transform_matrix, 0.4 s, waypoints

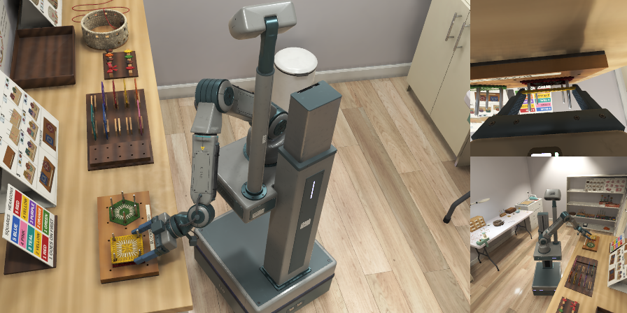R -114 616 52, 34 80 -49, -92 39 0, 95. Base. Camera -1066 977 1458, 56 -42 -71, -56 -82 4
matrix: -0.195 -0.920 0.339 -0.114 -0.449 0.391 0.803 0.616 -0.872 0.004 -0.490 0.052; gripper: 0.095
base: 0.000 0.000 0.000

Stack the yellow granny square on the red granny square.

matrix: -0.195 -0.920 0.339 -0.114 -0.449 0.391 0.803 0.616 -0.872 0.005 -0.490 0.044; gripper: 0.085
